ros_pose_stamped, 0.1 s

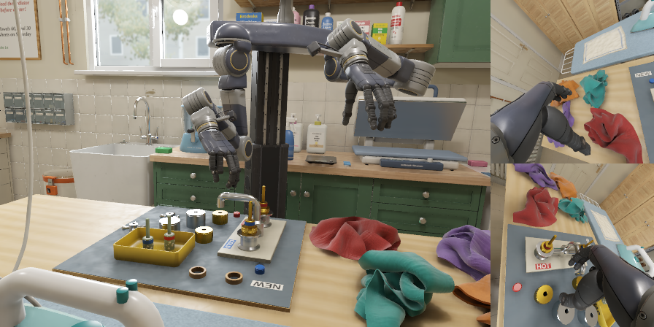R 352 -292 138, 1 0 -100, 93 36 1, 56, tips 15 11 124, 24 82 125, 6 82 126, -10 40 66, -21 39 59. L 546 -16 310, 0 0 -100, -100 0 0, 96, tips 15 12 123, 21 -106 124, 4 -106 125, -13 -107 122, -28 -104 102. Base. Camera 1223 -492 352, -94 28 -18, 28 96 3
right_pose: {position: {x: 0.3523, y: -0.2922, z: 0.1378}, orientation: {x: 0.565, y: 0.825, z: 0.005, w: 0.004}}
right_gripper: {position: 0.0558}
right_thumb: {thumb_x: 0.0149, thumb_y: 0.0111, thumb_z: 0.1241}
right_index: {index_x: 0.0240, index_y: 0.0819, index_z: 0.1253}
right_middle: {middle_x: 0.0064, middle_y: 0.0819, middle_z: 0.1255}
right_ring: {ring_x: -0.0100, ring_y: 0.0400, ring_z: 0.0662}
right_little: {little_x: -0.0212, little_y: 0.0394, little_z: 0.0589}
left_pose: {position: {x: 0.5456, y: -0.0158, z: 0.3098}, orientation: {x: 0.707, y: -0.707, z: -0.002, w: 0.000}}
left_gripper: {position: 0.0960}
left_thumb: {thumb_x: 0.0150, thumb_y: 0.0120, thumb_z: 0.1231}
left_index: {index_x: 0.0211, index_y: -0.1056, index_z: 0.1242}
left_middle: {middle_x: 0.0040, middle_y: -0.1062, middle_z: 0.1253}
left_ring: {ring_x: -0.0126, ring_y: -0.1069, ring_z: 0.1215}
left_little: {little_x: -0.0282, little_y: -0.1044, little_z: 0.1022}
base: {forward: 0.0000, left: 0.0000, turn_left: 0.000}

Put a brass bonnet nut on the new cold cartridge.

right_pose: {position: {x: 0.3329, y: -0.2943, z: 0.0934}, orientation: {x: 0.542, y: 0.841, z: 0.000, w: -0.001}}
right_gripper: {position: 0.0562}
right_thumb: {thumb_x: 0.0146, thumb_y: 0.0105, thumb_z: 0.1247}
right_index: {index_x: 0.0240, index_y: 0.0816, index_z: 0.1251}
right_middle: {middle_x: 0.0064, middle_y: 0.0826, middle_z: 0.1255}
right_little: {little_x: -0.0208, little_y: 0.0394, little_z: 0.0591}
left_pose: {position: {x: 0.5458, y: -0.0156, z: 0.3097}, orientation: {x: 0.707, y: -0.707, z: -0.002, w: 0.000}}
base: {forward: 0.0001, left: 0.0000, turn_left: 0.000}
